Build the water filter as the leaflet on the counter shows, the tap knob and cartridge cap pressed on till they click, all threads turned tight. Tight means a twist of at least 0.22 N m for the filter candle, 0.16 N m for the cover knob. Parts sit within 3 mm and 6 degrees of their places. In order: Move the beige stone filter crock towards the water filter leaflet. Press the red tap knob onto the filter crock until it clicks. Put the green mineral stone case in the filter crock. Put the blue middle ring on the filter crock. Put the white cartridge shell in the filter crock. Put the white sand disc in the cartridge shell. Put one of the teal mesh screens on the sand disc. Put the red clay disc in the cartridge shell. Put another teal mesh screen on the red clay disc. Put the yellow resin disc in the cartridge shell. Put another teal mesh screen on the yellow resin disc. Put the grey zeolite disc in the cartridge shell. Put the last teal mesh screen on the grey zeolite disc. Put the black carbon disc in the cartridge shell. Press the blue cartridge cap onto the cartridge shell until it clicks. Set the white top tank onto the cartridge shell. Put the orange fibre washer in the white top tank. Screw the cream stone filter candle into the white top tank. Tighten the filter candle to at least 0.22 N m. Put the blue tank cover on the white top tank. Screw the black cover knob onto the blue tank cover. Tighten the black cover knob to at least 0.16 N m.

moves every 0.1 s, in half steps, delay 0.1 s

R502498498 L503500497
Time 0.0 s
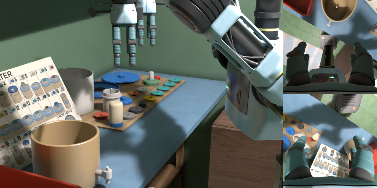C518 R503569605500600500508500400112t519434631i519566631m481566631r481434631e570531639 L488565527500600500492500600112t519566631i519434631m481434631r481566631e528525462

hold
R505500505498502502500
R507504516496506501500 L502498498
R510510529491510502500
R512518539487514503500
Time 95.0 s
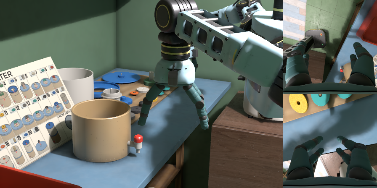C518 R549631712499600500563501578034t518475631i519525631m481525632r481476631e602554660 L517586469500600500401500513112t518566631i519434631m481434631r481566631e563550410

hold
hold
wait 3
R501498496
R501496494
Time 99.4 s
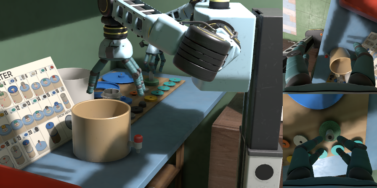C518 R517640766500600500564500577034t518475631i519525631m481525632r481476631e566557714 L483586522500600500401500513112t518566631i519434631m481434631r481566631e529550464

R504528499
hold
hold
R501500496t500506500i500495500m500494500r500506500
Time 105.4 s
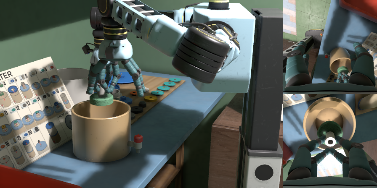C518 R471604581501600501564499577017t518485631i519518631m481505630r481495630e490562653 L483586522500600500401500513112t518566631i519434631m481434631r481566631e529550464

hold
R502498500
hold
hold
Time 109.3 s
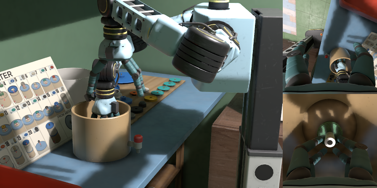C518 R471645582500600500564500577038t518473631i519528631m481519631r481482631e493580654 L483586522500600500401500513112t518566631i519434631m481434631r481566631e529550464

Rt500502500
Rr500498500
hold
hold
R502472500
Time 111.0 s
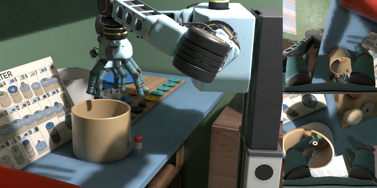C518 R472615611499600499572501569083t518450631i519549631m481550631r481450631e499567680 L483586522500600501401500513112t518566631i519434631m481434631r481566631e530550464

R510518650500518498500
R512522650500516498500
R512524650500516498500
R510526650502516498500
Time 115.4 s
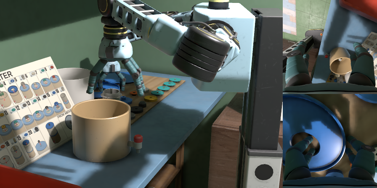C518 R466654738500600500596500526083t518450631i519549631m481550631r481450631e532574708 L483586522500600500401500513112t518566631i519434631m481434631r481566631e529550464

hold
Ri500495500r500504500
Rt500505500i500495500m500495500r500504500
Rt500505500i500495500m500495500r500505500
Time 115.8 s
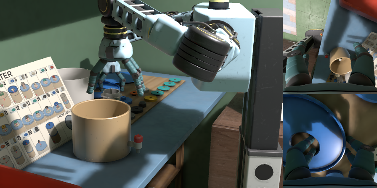C518 R466655738500600500596500526074t518455631i519545631m481545631r481453631e532574708 L483586522500600500401500513112t518566631i519434631m481434631r481566631e529550464

Rt500505500i500495500m500495500
Rt500505500i500495500m500495500r500505500
Rt500505500i500495500m500500501r500505500
Rt501500500i500499500
Rt500504500i500492500m500491500r500507500
Rt500513499i500478498m500476497r500520498
Rt500522496i500465492m500465492r500532493
Rt500524495i500464491m500465491r500535492
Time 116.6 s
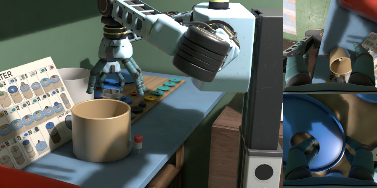C518 R466655738500600500596500526063t518461631i519540631m481540632r481460631e532574708 L483586522500600500401500513112t518566631i519434631m481434631r481566631e529550464

Ri500466491
hold
Ri500466491
Rr500533492
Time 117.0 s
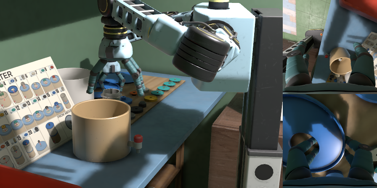C518 R466655738500600500596500526060t518463631i519538631m481539631r481461631e532574708 L483586522500600500401500513112t518566631i519434631m481434631r481566631e529550464

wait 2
R505472495
R510446490
R532426466
R556420441t501518496i500474493m500474493
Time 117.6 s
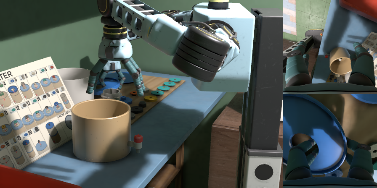C518 R467650738500600500596500526051t517466630i519532630m481533630r481465631e534573709 L483586522500600500401500513112t518566631i519434631m481434631r481566631e529550464

R580422417
R591424405
R596428398
R597432396
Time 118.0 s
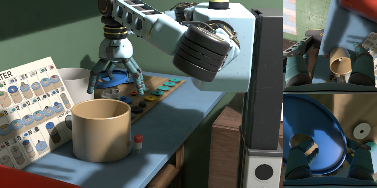C518 R479638726499600501596500527051t517465630i519532630m481532630r481464631e550565714 L484586522500600500401500513112t518566631i519434631m481434631r481566631e529550464

R597436396
R593440394m499475494
R575440385
R549438374
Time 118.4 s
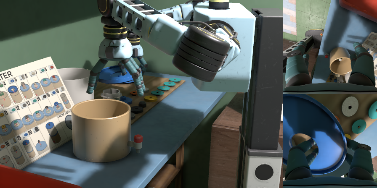C518 R493628709499600501596500527051t517465630i519532630m481532630r481464631e567559714 L483586522500600500401500513112t518566631i519434631m481434631r481566631e529550464

R520438365
R498442360
R486454358
R481466354
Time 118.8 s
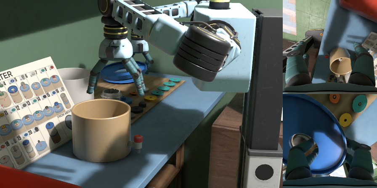C518 R497619688500600501596500526051t517465630i519532630m481532630r481464631e569557714 L483586522500600500401500513112t518566631i519434631m481434631r481566631e529550464

R482478351
R482484349e376530495
R482488349e365530482
R480490348e357526470
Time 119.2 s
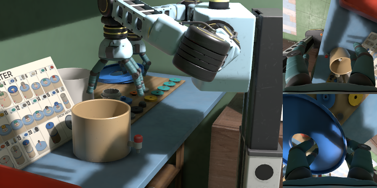C518 R493616665500600501596499526051t517465630i519532630m481532630r481464631e554562715 L483586522500600500401500513112t518566631i519434631m481434631r481566631e529550464

R480492348
R480492348
R480492348
R482492349
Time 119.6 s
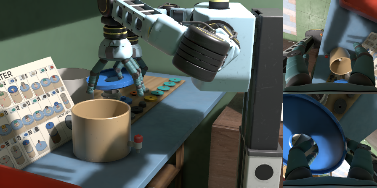C518 R490615641501600501596499526051t517465630i519532630m481532630r481464631e530566708 L483586522500600500401500513112t518566631i519434631m481434631r481566631e529550464

R482494349i499475494m499475495r499530492
R482494349i499475494m499475495r499530492
R482496349i499475494m499475495r499530492
R482496351i499475494m499475494r499530492
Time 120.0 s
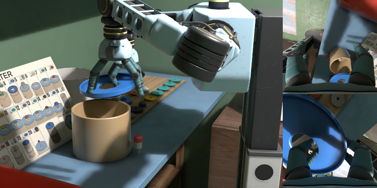C518 R487614617501600501596499526051t517465630i519532630m481533630r481465631e508569692 L483586522500600500401500513112t518566631i519434631m481434631r481566631e529550464

R484496361497500503500i499475494m499475494r499530492
R486496378i499475494m499475494r499530492
R489496410i499475494m499475494r499530492
R495498439i499475494m499475494r499530492
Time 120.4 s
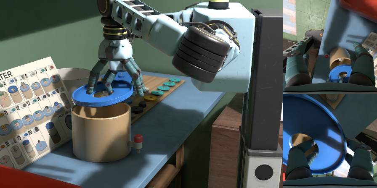C518 R484614595501600501596499526051t517465630i519532630m481533630r481465631e495570671 L483586522500600500401500513112t518566631i519434631m481434631r481566631e529550464

R497498467i499475494m498475494r498530492
Ri498475494m498475494r498530492
Ri498475493m498475494r498530491
Ri498475493m498475494r498530491
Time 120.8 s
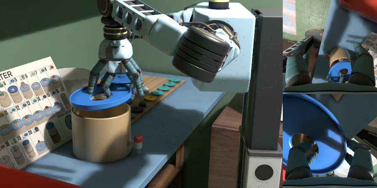C518 R483614589500600500596500526051t517465630i519532630m481533630r481465631e493570664 L483586522500600500401500513112t518566631i519434631m481434631r481566631e529550464

R502498500t502519496i498475493m498475494r498530491
R502498500500500502500i498475494m498475494r498530492
Ri498475494m498475494r498530492
Ri498475494m498475494r498530492
Ri498475493m498475494r498530491
Ri498475493m498475494r498530491
R503498505i498475494m498475495r498530492
Ri498475494m498475495r498530492
Ri498475494m498475495r498530492
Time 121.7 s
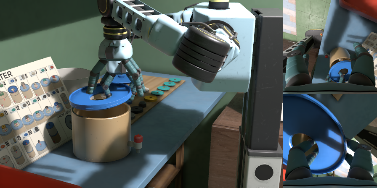C518 R483614589500600500596500526051t518465630i519532630m481533630r481464631e493570663 L483586522500600500401500513112t518566631i519434631m481434631r481566631e530550464

R503498505i498475494m498475494r498530492
Ri498475494m498475494r498530492
Ri498475494m498475494r498530492
Ri498475494m498475495r498530492
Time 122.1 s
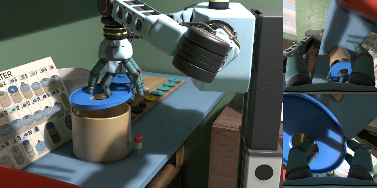C518 R483614589500600500596500526051t518465630i519532630m481533630r481464631e493570664 L483586522500600500401500513112t518566631i519434631m481434631r481566631e530550464

R502502500i498475494m498475495r498530492
R502510498i498475494m498475494r498530491
R501516496i498475494m498475494r498530491
R502516498i498475494m498475494r498530491
R502516500i498475494m498475494r498530491
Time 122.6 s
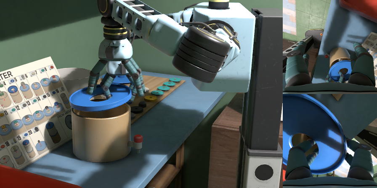C518 R483615589500600500596500526051t518465630i519532630m481533630r481464631e493570664 L483586522500600500401500513112t518566631i519434631m481434631r481566631e530550464

R502514502i498475494m498475494r498530491
R502514502i498475494m498475494r498530491
R502514502i498475494m498475494r498530491
R504512501i498475494m498475494r498530491
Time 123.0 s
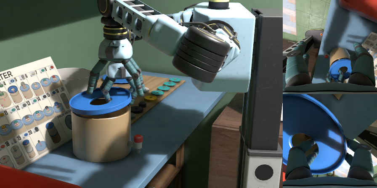C518 R483618588500600500596500526051t518465630i519532630m481533630r481464631e493572664 L483586522500600500401500513112t518566631i519434631m481434631r481566631e530550464

Ri498475494m498475494r498530491
Ri498475494m498475494r498530491
R502500502i498475494m498475494r498530491
Ri498475494m498475494r498530491
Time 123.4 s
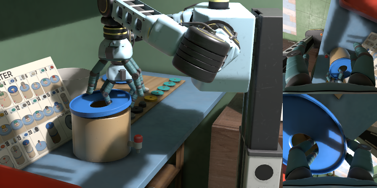C518 R483620588500600500596500526051t518465630i519532630m481533630r481464631e493572664 L483586522500600500401500513112t518566631i519434631m481434631r481566631e530550464

Ri498475494m498475494r498530491
R503500503500500500500t501515497i499479496m498480496r499524494
Rt500506499i499492499m499492499r499510499
Rt500499500i500501500m500501500r500499500
Rt500497500i500503500m500503500r500497500
Rt500496500i500504500m500505500r500496500
Rt501495500i500507500m500507500r500495500
Rt501496501i500508501m500507501
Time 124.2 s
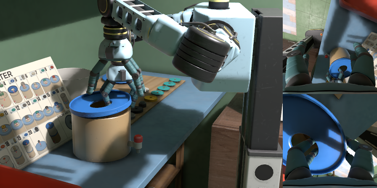C518 R483620589500600500596500526059t518461630i519536630m481537630r481460631e493573664 L483586522500600500401500513112t518566631i519434631m481434631r481566631e530550464

Rt501496501i500507501m500504501r500497500
Rt501495501i500508501m500505501r500495500
Rt500498500i500504500m500503500r500498500
R502500500t500497500i500504500m500505500r500496500
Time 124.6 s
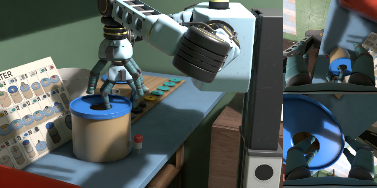C518 R483620588500600500596500526074t519455631i519545631m481543631r481456631e493572664 L483586522500600500401500513112t518566631i519434631m481434631r481566631e530550464

R502504500r500498500
R502506502t500495500i500504500m500505500r500495500
R502506502m500504500
R502506502
hold
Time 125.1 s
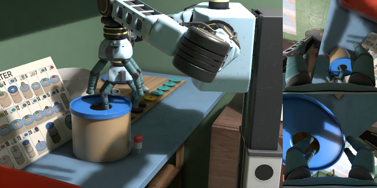C518 R483621588500600500596500526082t519451631i519549631m481548631r481451631e494573664 L483586522500600500401500513112t518566631i519434631m481434631r481566631e529550464

hold
hold
hold
R503474503
R502450509t500505500i500495500m500496500r500505500
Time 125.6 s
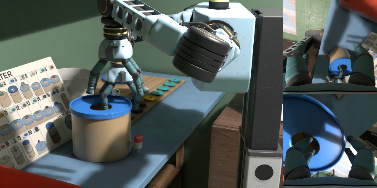C518 R483621588500600500596500526084t519450631i519550631m481550631r481450631e494573664 L483586522500600500401500513112t518566631i519434631m481434631r481566631e529550464

R498438536500494500500
R493442570500488500500i500495500m500495500r500505500
R487458604500482500500t500504500i500496500m500495500r500504500
R484476626500478500500t500506500i500491500m500491500r500509500
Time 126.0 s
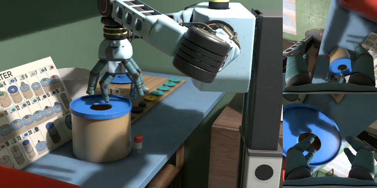C518 R482613592500600500596500529076t519454631i519546631m481546631r481454631e494570667 L483586521500600501401500513112t518566631i519434631m481434631r481566631e529550464

R482490637500476498500t500502500i500498500m500498500r500502500
R483496640500476498500t500508499i500487499m500487499r500513499
R483506640502476498500t500499500i500502500m500502500r500498500
R484516638502476500500i500503500
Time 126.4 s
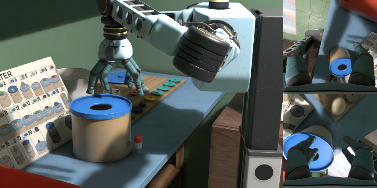C518 R479610613500600499591501540065t519459631i519540631m481540631r481460631e502568685 L483586522500600501401500513112t518566631i519434631m481434631r481566631e530550464

R482524637502476500500
R484526638502478500500
R484528638502478500500
R484528638502478500500
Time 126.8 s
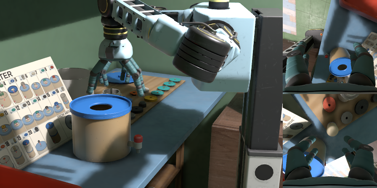C518 R476613634500600499585501552069t519458631i519542631m481542631r481458631e516568699 L483586522500600501401500513112t518566631i519434631m481434631r481566631e530550464

R484528638502476500500
R482528635502476500500
R484526628502478500500
R487524616500480500500
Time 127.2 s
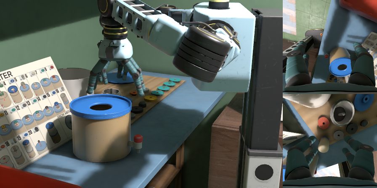C518 R472618656500600499578500563069t519458631i519543631m481543631r481458631e529568708 L483586522500600501401500513112t518566631i519434631m481434631r481566631e530550464

R490518590500484500500
R494512562
R496506536502494500500
R498502520
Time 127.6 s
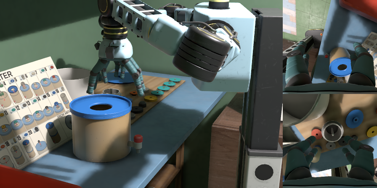C518 R470621672500600499571501570069t519458631i519543631m481543631r481458631e536567711 L483586522500600500401500513112t518566631i519434631m481434631r481566631e530550464

hold
hold
hold
hold
hold
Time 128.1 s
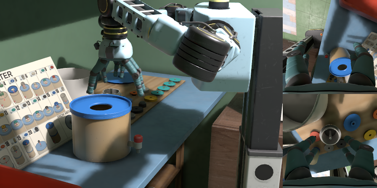C518 R470622675500600500571500571069t519458631i519543631m481543631r481458631e537567711 L483586522500600500401500513112t518566631i519434631m481434631r481566631e529550464

hold
R503498497
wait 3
R504520499
R506542499e500502500
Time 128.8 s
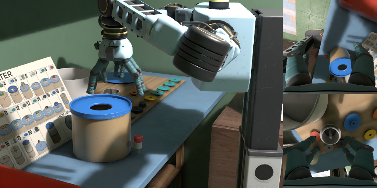C518 R470622675500600500571500571069t519458631i519543631m481543631r481458631e537567711 L483586522500600500401500513112t518566631i519434631m481434631r481566631e529550464

R506566499
R506574501
R506568501
R504554499
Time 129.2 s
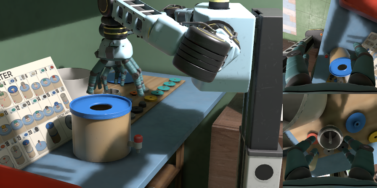C518 R470632675501600500571500571069t519458631i519543631m481543631r481458631e537568711 L483586522500600500401500513112t518566631i519434631m481434631r481566631e529550464

R504532499
R504516499
hold
R502500500t500505500i500495500m500495500r500505500
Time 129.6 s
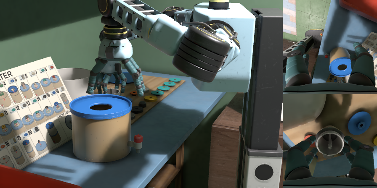C518 R471637674500600500571500571069t519458631i519543631m481543631r481458631e537570711 L483586522500600500401500513112t518566631i519434631m481434631r481566631e529550464

hold
Ri500495500
Rt500505500i500495500m500495500r500505500
Rt500505500i500495500m500495500r500505500
Rt499500500i500500499m500495500r500505500
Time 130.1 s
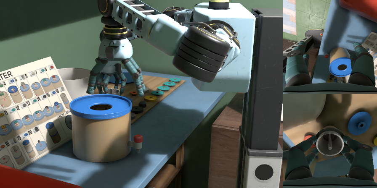C518 R470637675500600500571500571060t519462631i519538631m481537631r481463631e537570711 L483586522500600500401500513112t518566631i519434631m481434631r481566631e529550464

Rt500501500i500499500m500499500r500501500
Rt500505499i500492499m500492499r500507499
Rt500510499i500485499m500486498r500514498
Rt500513498i500481498m500481497r500518497
Rt500512498r500518497
Rm500483497r500516497
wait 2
R502476498
R501450494
R500422473
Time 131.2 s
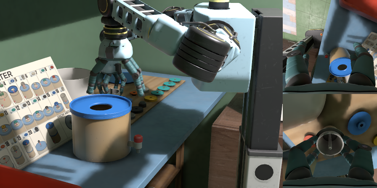C518 R470637674500600500571500571057t519464631i519537631m481535631r481466631e537570711 L483586522500600500401500513112t518566631i519434631m481434631r481566631e529550464

R501410447
R498408418
R498412397
R497414385
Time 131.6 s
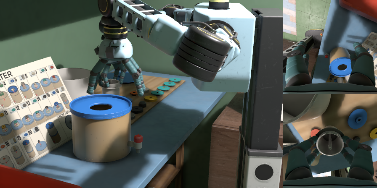C518 R470624668500600500571500571057t519464631i519537631m481535631r481466631e534568710 L483586522500600500401500513112t518566631i519434631m481434631r481566631e529550464

R498416379
R499418377e411480448
R499420377
R499422377
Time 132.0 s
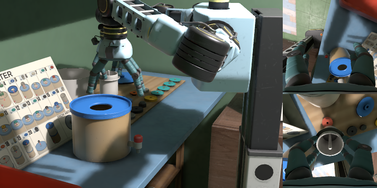C518 R469611649500600500571500571056t519464631i519537631m481535631r481466631e522566704 L483586522500600500401500513112t518566631i519434631m481434631r481566631e529550464

R499424375e412462425
R498428372500500502500e418450416 Le500498500
R498436369e426436410
R499454365e433438403
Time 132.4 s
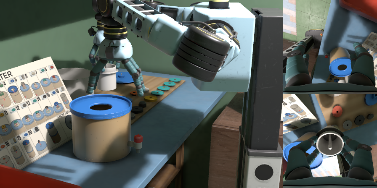C518 R469598629500600500571500571056t519464631i519537631m481535631r481466631e508560692 L483586522500600500401500513112t518566631i519434631m481434631r481566631e530550464

R498472360e437454394
R499488358e443472387
R497498358e450486382
R498502372e461492389
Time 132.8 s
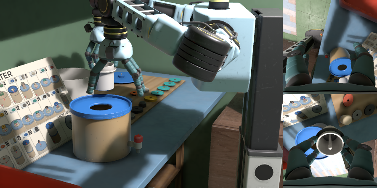C518 R468593607500600501571499571056t519464631i519537631m481535631r481466631e497552676 L483586522500600500401500513112t518566631i519434631m481434631r481566631e530550464

R500504391e473494402
R501502422
R501502451
R501500476
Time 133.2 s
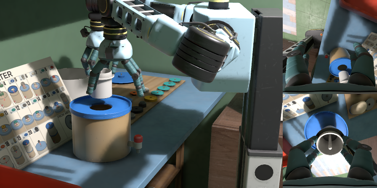C518 R468593588500600501571499571056t519464631i519537631m481535631r481466631e492550659 L483587522500600500401500513112t518566631i519434631m481434631r481566631e530550464

R500500490
hold
hold
hold
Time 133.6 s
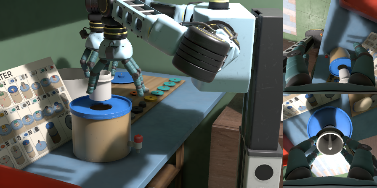C518 R468593584500600500571500571056t519464631i519537631m481535631r481466631e492550656 L483586522500600500401500513112t518566631i519434631m481434631r481566631e529550464

R504498501
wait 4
R503500505
hold
hold
